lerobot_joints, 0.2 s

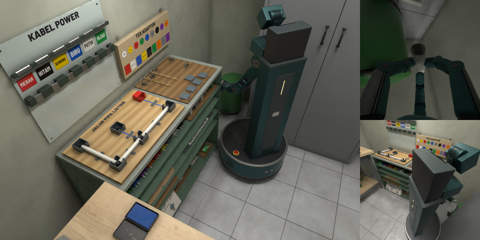R joints -23 21 66 -29 -93 2, 577 87 374, 69 -14 -71, 65 57 51, 24, tips 0 -18 152, 15 9 149, -22 13 152. Torso joints 292. Base. Camera -1197 897 1823, 71 -18 -68, -29 -95 -6
{"j1.pos": -22.7, "j2.pos": 21.2, "j3.pos": 66.5, "j4.pos": -28.7, "j5.pos": -92.7, "j6.pos": 1.6, "grip.pos": 16, "thumb_x.pos": 0.0, "thumb_y.pos": -17.6, "thumb_z.pos": 152.4, "index_x.pos": 14.9, "index_y.pos": 8.6, "index_z.pos": 149.2, "middle_x.pos": -22.3, "middle_y.pos": 12.9, "middle_z.pos": 152.4, "t1.pos": 291.8, "forward.pos": 0.0, "left.pos": 0.0, "turn_left.pos": 0.0}

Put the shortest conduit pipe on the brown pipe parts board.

{"j1.pos": -22.6, "j2.pos": 21.2, "j3.pos": 65.6, "j4.pos": -28.7, "j5.pos": -91.9, "j6.pos": 1.9, "grip.pos": 6, "thumb_x.pos": 0.0, "thumb_y.pos": -8.3, "thumb_z.pos": 148.2, "index_x.pos": 5.7, "index_y.pos": 2.9, "index_z.pos": 144.1, "middle_x.pos": -22.4, "middle_y.pos": 13.3, "middle_z.pos": 152.5, "t1.pos": 318.9, "forward.pos": -0.3, "left.pos": 0.0, "turn_left.pos": 0.0}
